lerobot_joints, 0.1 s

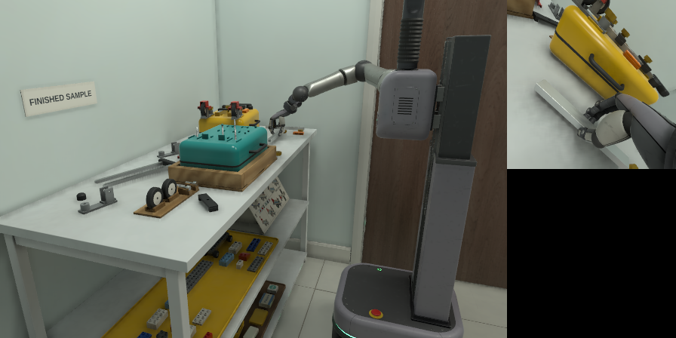R joints 114 63 51 102 -109 -41 54, 556 -237 789, 0 11 -99, 100 -4 0, 11, tips 12 27 104, 20 50 106, 5 51 105, -8 34 53. Torso joints 636. Base. Camera 83 1321 1153, 34 -89 -31, -94 -35 -1
{"j1.pos": 114.2, "j2.pos": 62.6, "j3.pos": 51.3, "j4.pos": 102.1, "j5.pos": -109.1, "j6.pos": -40.6, "j7.pos": 54.2, "grip.pos": 14, "thumb_x.pos": 12.5, "thumb_y.pos": 27.0, "thumb_z.pos": 104.3, "index_x.pos": 19.7, "index_y.pos": 50.3, "index_z.pos": 105.8, "middle_x.pos": 5.4, "middle_y.pos": 50.8, "middle_z.pos": 105.0, "ring_x.pos": -8.4, "ring_y.pos": 33.6, "ring_z.pos": 52.6, "t1.pos": 636.5, "forward.pos": 0.0, "left.pos": 0.0, "turn_left.pos": 0.0}

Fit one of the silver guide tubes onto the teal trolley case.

{"j1.pos": 116.9, "j2.pos": 59.6, "j3.pos": 52.8, "j4.pos": 104.5, "j5.pos": -108.3, "j6.pos": -44.8, "j7.pos": 58.1, "grip.pos": 0, "thumb_x.pos": 14.7, "thumb_y.pos": 44.5, "thumb_z.pos": 98.1, "index_x.pos": 18.2, "index_y.pos": 40.0, "index_z.pos": 102.5, "middle_x.pos": 5.2, "middle_y.pos": 42.8, "middle_z.pos": 102.0, "ring_x.pos": -8.4, "ring_y.pos": 33.6, "ring_z.pos": 50.6, "t1.pos": 636.5, "forward.pos": 0.0, "left.pos": 0.0, "turn_left.pos": 0.0}
